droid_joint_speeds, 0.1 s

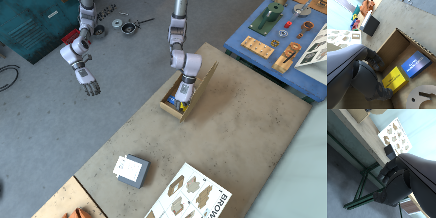R joints -10 23 121 43 -55 -42, 468 -279 49, 40 0 -91, 65 71 29, 32, tips 15 24 124, 23 70 125, 5 70 125, -13 71 122, -33 72 110. L joints 14 -6 105 3 -81 -38, 548 226 67, 15 22 -96, -84 55 0, 57, tips 15 -11 124, 24 -83 125, 5 -82 125, -12 -42 61, -27 -38 57. Torso joints 445. Base. Camera 861 164 802, -35 -6 -93, -3 100 -5

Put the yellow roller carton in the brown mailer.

[0.00, 0.01, 0.00, 0.01, 0.00, 0.00, 0.67, 0.000, 0.000, 0.000, 0.000, 0.000, 0.000, 0.000, 0.000, 0.000, 0.000, 0.000, 0.000, 0.000, 0.000, 0.000, 0.23, -0.05, 0.21, -0.05, -0.46, 0.03, 0.40, 0.000, 0.000, 0.000, 0.000, 0.000, 0.000, 0.000, 0.000, 0.000, 0.000, 0.000, 0.000, 0.000, 0.000, 0.000, -0.001, 0.000, 0.000, 0.00]
